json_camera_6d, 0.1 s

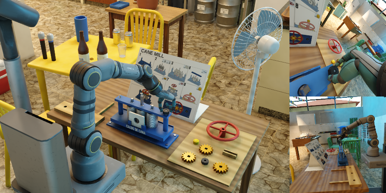R 101 61 1488, 1 85 53, 100 4 -8, 20, tips 13 14 105, 13 57 105, 5 36 62. Base. Camera 985, 0 -85 -52
{"arm": {"position": [0.101, 0.061, 1.488], "rotation": [0.086, -0.525, 0.846, 0.996, 0.039, -0.077], "gripper": 0.020, "thumb": [0.013, 0.014, 0.105], "index": [0.013, 0.057, 0.105], "middle": [0.005, 0.036, 0.062]}, "base": [0.000, 0.000, 0.000]}

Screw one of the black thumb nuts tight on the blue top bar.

{"arm": {"position": [0.102, 0.061, 1.488], "rotation": [0.086, -0.526, 0.846, 0.996, 0.039, -0.077], "gripper": 0.018, "thumb": [0.013, 0.015, 0.105], "index": [0.013, 0.053, 0.105], "middle": [0.005, 0.036, 0.062]}, "base": [0.000, 0.000, 0.000]}
